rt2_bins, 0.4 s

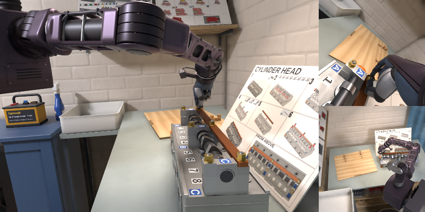R 455 -404 128, 0 1 -100, 76 65 0, 2, tips 15 28 90, 15 49 92, 5 37 53, -8 34 49, -18 33 44. Base. Camera -168 -767 294, 73 65 -21, 65 -76 -5

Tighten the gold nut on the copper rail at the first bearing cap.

0 128 128 128 128 128 86 253 128 128 128 128 128 128 128 128 128 127 129 127 128 129 127 128 128 128
